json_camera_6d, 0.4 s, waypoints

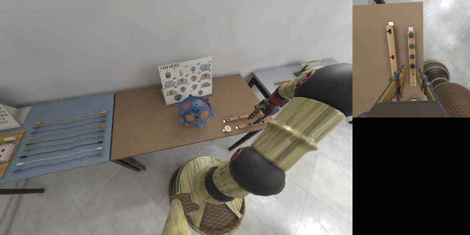R 542 16 822, -1 51 86, 20 84 -50, 31. Base. Camera 793, 0 -52 -86
{"arm": {"position": [0.542, 0.016, 0.822], "rotation": [0.979, -0.169, 0.112, 0.202, 0.842, -0.500], "gripper": 0.031}, "base": [0.000, 0.000, 0.000]}

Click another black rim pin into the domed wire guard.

{"arm": {"position": [0.539, 0.041, 0.853], "rotation": [0.979, -0.173, 0.103, 0.202, 0.844, -0.497], "gripper": 0.031}, "base": [0.000, 0.000, 0.000]}
